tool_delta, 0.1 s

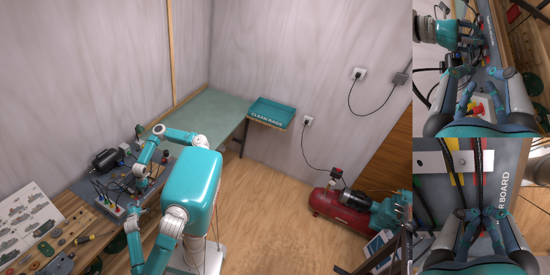R -380 1341 985, -1 100 -1, 19 -1 -98, 9, tips 0 -11 123, 11 0 123, 0 11 124, -11 0 123. L -390 1285 830, -18 43 88, 88 48 -5, 28, tips 0 21 123, 21 0 123, 0 -21 123, -20 0 124. Base. Camera 2226, 2 65 76, 100 -4 0

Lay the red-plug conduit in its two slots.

R502498500500500501491t500511494i484500491m500482491r516500492 L501500502499500500500t500499499i500500500m500500499r499500499 B500500501
